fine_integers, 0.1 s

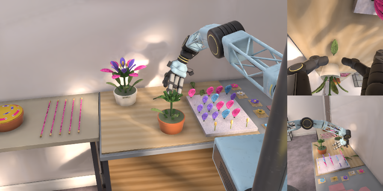R 955 244 72, -9 49 -87, -99 -10 5, 35, tips 0 -30 158, 30 122 159, 0 28 160, -30 125 157. Camera -433 467 864, 86 -6 -51, -9 -100 -3
95488,24407,7153,-20351,18730,5893,3546,0,-3047,15774,3034,12238,15911,0,2830,15977,-3034,12485,15664

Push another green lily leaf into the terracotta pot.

95496,24714,5682,-20285,18748,5932,3538,0,-3034,15779,3034,12536,15620,0,2840,15969,-3034,12491,15657
